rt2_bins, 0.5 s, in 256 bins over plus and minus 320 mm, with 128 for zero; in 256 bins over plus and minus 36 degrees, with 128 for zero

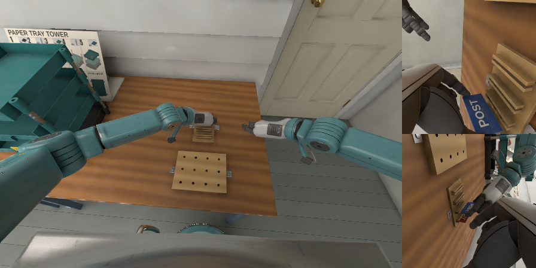R 496 -195 116, 71 -3 -71, 5 100 0, 57, tips 15 -2 124, 15 96 125, 6 44 74. L 578 2 59, 71 -4 -71, 5 100 0, 44, tips 15 -6 124, 15 -88 125, 6 -44 69. Base. Camera 139 2 590, 56 2 -83, 3 -100 0

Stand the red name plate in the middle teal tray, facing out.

0 135 140 128 128 128 128 101 128 128 128 128 128 128 128 128 128 107 147 147 123 128 139 176 128 128 128 128 128 128 128 128 128 128 128 128
